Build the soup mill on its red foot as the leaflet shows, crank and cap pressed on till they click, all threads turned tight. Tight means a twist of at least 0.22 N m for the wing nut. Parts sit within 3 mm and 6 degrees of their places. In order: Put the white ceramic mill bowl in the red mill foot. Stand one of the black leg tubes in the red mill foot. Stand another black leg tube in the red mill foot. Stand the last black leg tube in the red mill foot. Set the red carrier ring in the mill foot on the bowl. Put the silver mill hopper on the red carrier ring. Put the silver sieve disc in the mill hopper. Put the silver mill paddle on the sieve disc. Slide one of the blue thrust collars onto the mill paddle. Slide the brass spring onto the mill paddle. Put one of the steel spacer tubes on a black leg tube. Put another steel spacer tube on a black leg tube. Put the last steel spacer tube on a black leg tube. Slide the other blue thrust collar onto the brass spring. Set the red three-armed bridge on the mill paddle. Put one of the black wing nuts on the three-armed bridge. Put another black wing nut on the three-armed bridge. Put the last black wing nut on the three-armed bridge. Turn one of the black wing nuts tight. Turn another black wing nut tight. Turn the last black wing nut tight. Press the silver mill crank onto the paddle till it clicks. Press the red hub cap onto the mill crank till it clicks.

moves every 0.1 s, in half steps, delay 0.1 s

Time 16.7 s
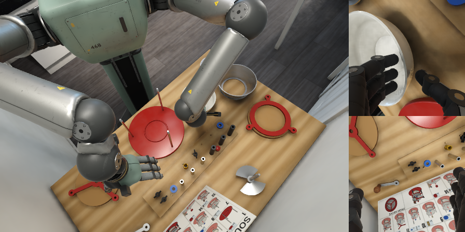C564 R458642273500600500593500537126t500425645i523574647m500574647r477574647e393557312 L509699351507587548488549414022t500520645i523480646m500480646r477480646e536585360

Lt500495500i500504500m500504500r500504500
Lt500495500i500504500m500504500r500504500
Lt500495500i500504500m500504500r500504500
Lt500495500i500504500m500504500r500504500
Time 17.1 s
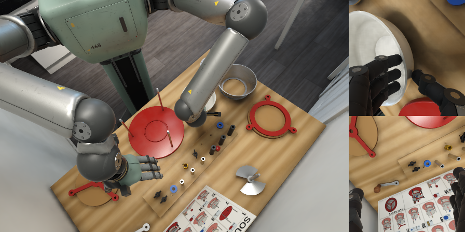C564 R458642273500600500593500537126t500425645i523574647m500574647r477574647e393557312 L509699351507587548488549414013t500515645i523484646m500484646r477484646e536585360

Lt500500499i500504500m500504500r500504500
Lt500501499i500504500m500504500r500504500
Li500504500m500504500r500504500
Li500499500m500504500r500499500
Lm500504500r500499500
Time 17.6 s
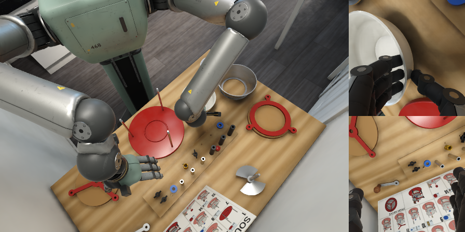C564 R458642273500600500593500537126t500425645i523574647m500574647r477574647e393557312 L509699351507587548488549414006t500515645i523489647m500491646r477489647e536585360

Lt500501500m500504500
Lt500494498i500504499m500502499r500504499
Lt500480490i500513495m500509495r500512495
Lt500469481i500519491m500516491r500519491
L497496501t500468479i500519491m500517491r500519491
L497482501i500519491r500519491
